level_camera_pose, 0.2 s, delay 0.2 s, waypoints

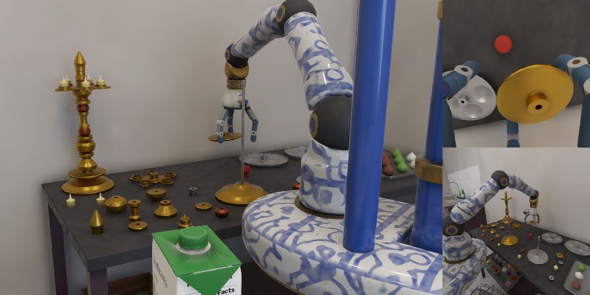R 43 314 1452, -2 100 1, -96 -3 27, 112, tips 0 -60 149, 60 27 147, -60 28 147. Base. Camera 443, 0 24 97, 100 0 0
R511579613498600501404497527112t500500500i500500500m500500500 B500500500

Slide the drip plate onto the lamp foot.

R513556598493600502408493539098i482497501m518497501
